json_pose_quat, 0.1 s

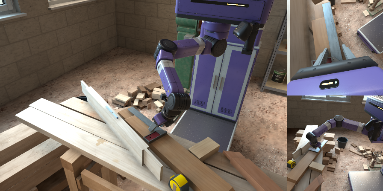R 872 -95 56, -20 -46 -86, -92 39 0, 56. Camera 1633 261 781, -73 -41 -54, -50 87 1
{"arm": {"position": [0.872, -0.095, 0.056], "rotation": [0.218, 0.533, -0.805, 0.145], "gripper": 0.056}}

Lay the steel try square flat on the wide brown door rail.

{"arm": {"position": [0.873, -0.092, 0.075], "rotation": [0.217, 0.537, -0.803, 0.141]}}
